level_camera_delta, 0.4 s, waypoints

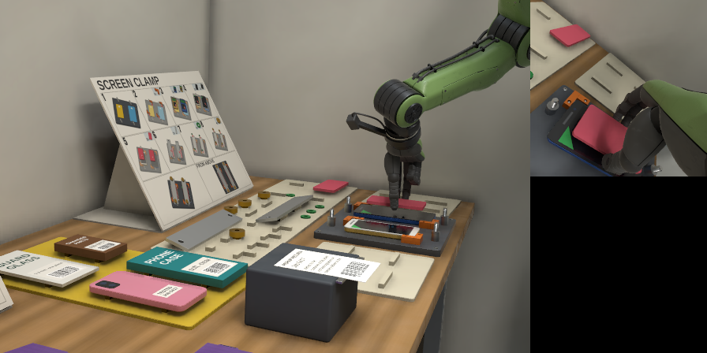R 269 295 1260, 4 100 0, 38 -1 92, 48, tips 15 14 124, 24 77 125, 6 77 125, -10 43 55. Base. Camera 345, 1 20 98, 100 -4 0

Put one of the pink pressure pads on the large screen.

R499511500499501500485t501510500i499495500m500495499r500500500 B500500500
